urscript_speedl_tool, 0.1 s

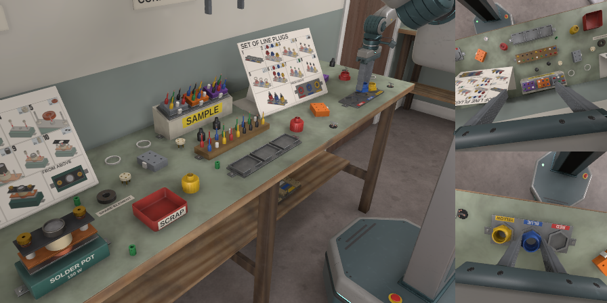R 594 597 1554, 0 100 -1, -70 -1 -72, 49. L -8 225 1281, 0 100 0, -75 0 -66, 128. Base. Camera 651, 0 52 86, 100 0 0

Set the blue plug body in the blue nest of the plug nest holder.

speedl(in_tool([0.007, -0.001, 0.049, 0.03, -0.02, 0.00]), a=5) # right
rq_move(165) # right
speedl(in_tool([0.000, 0.000, 0.000, 0.00, 0.00, 0.00]), a=5) # left
rq_move(0) # left
set_base([0.000, 0.000, 0.00])
